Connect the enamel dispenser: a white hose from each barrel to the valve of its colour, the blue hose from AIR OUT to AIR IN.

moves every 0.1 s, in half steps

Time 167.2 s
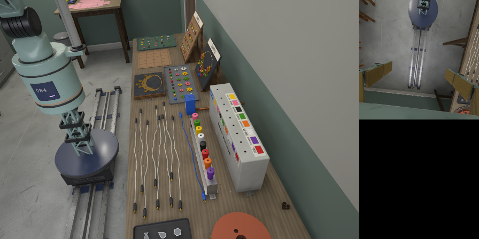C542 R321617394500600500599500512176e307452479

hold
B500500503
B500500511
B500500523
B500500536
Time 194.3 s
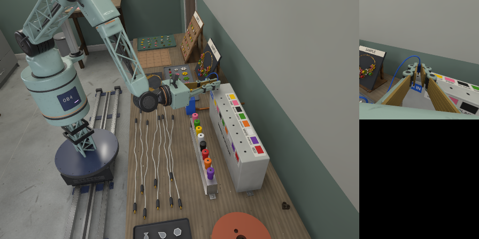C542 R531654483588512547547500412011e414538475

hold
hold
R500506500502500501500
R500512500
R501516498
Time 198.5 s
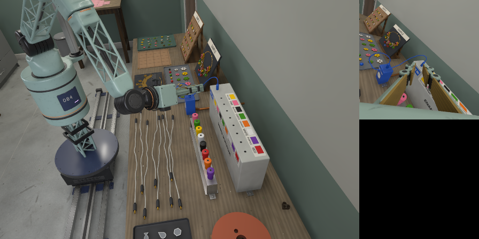C542 R509651470570532564570453447026e399530465

R457498479437444477500
R456506488440442476500
R456514495441442475500
R461524503444440472500
R464528509447436471500
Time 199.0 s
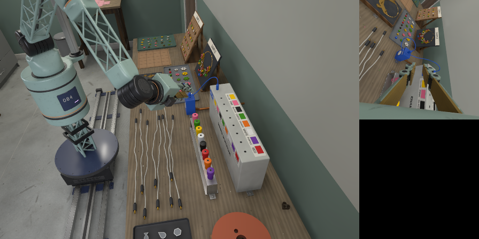C542 R498654468545555571564425517026e397527466

R470532515447434471500
R474534520450432471500
R475536523453430470500
R478538522454430471500
R479536525456428472500
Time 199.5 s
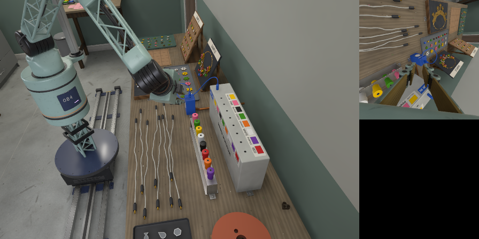C542 R491663473522574563513433573026e402524475

R480536523458426473500
R479538525461424472500
R478538526462422473500
R478538526464422474500
R481538524466420475500
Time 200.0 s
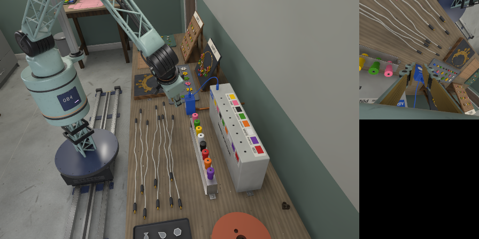C542 R485673479505589545444465575026e407519487

R480540523465420477500
R482542522467420478500
R482542522470418480500
R483546520469416482500
R485554521471424486500
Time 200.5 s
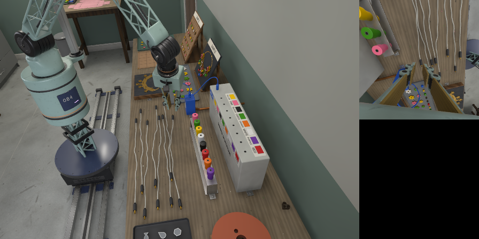C542 R481684484499598521402495520026e410514501

R487562522478438490500
R491562516485460494500
R492552509
R496532507498496499500
R498516503500500500500
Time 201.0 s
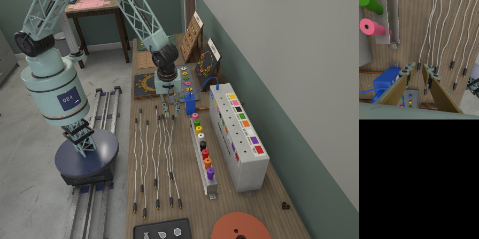C542 R479697488499599513400500495026e416518506

hold
R500500500
hold
hold
hold
R501516503
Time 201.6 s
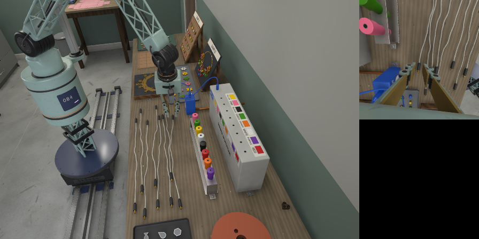C542 R479697488499599512400500496026e416518506

R501532503
R500540504
R500532504
R501520503
R500512500
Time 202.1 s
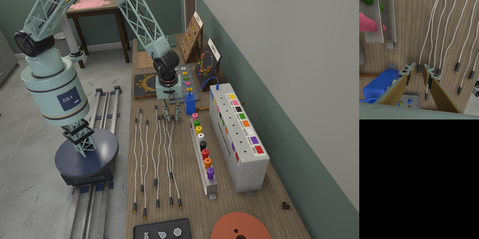C542 R479705489499599512400500496026e420523505

hold
R500506500
R500506500500500500490
R500506500500500500490
R500506500500500500490
